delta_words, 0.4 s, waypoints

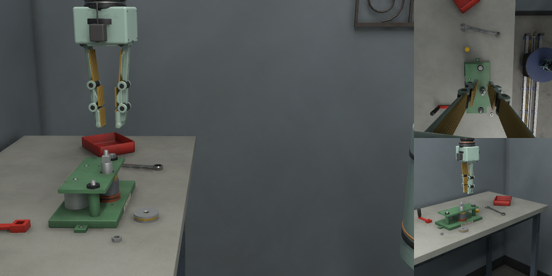R -220 244 1155, 0 100 -1, 99 0 -16, 32. Base. Camera 440, 0 25 97, 100 0 0

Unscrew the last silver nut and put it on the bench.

R left 9 down 50 away 46 tipaway 1 cw 21 B500500500
